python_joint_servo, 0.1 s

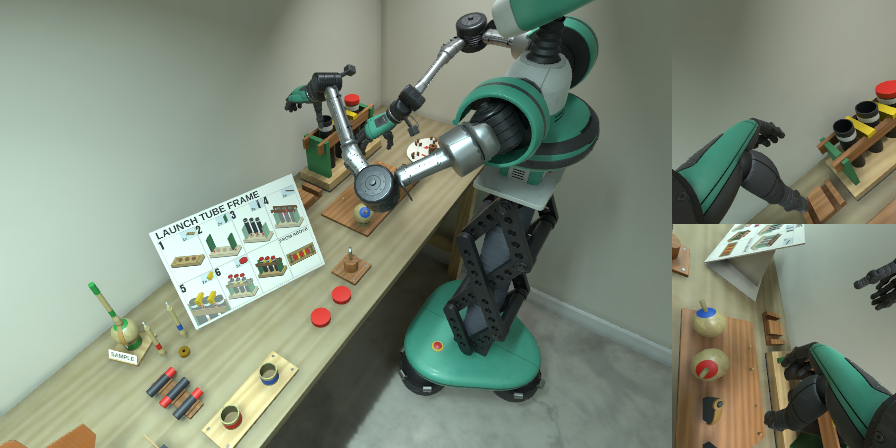R joints 87 21 -105 108 -138 64 -128, 429 54 199, 19 -23 -95, 70 71 -3, 70, tips 15 4 124, 21 89 126, 4 89 126, -13 90 122, -27 92 108. L joints 52 47 -37 101 52 -69 27, 582 192 352, 18 -14 -97, -96 20 -21, 93, tips 15 7 124, 21 -100 125, 4 -101 125, -12 -101 122, -28 -101 104. Torso joints 435. Base. Camera -230 1090 1057, 46 -55 -70, -81 -59 -6
right.servo_j([1.521, 0.360, -1.833, 1.891, -2.400, 1.123, -2.241])
right.gripper.move(0.070)
right.move_thumb(0.015, 0.004, 0.124)
right.move_index(0.021, 0.089, 0.126)
right.move_middle(0.004, 0.089, 0.126)
right.move_ring(-0.013, 0.090, 0.122)
right.move_little(-0.027, 0.092, 0.108)
left.servo_j([0.907, 0.812, -0.648, 1.765, 0.901, -1.196, 0.465])
left.gripper.move(0.093)
left.move_thumb(0.015, 0.007, 0.124)
left.move_index(0.021, -0.100, 0.125)
left.move_middle(0.004, -0.101, 0.125)
left.move_ring(-0.012, -0.101, 0.122)
left.move_little(-0.028, -0.101, 0.104)
torso.move(0.435)
base.move(0.000, 0.000, 0.000)

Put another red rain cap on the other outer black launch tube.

right.servo_j([1.520, 0.338, -1.832, 1.876, -2.396, 1.132, -2.240])
right.move_index(0.021, 0.090, 0.126)
right.move_little(-0.027, 0.091, 0.108)
left.servo_j([0.897, 0.827, -0.637, 1.764, 0.917, -1.184, 0.454])
left.move_index(0.021, -0.101, 0.125)
base.move(-0.002, 0.022, 0.012)
